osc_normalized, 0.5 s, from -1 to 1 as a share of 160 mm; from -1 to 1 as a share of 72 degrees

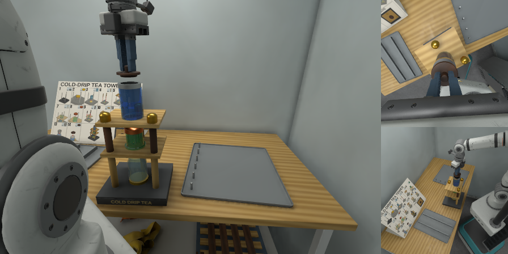R 343 243 375, 0 0 -100, 28 -96 0, 16. Base. Camera 67 -223 414, 69 62 -37, 67 -74 2

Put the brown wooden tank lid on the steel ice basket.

[-0.003, 0.002, -0.098, 0.000, 0.000, 0.000, 1.00, 0.000, 0.000, 0.000]
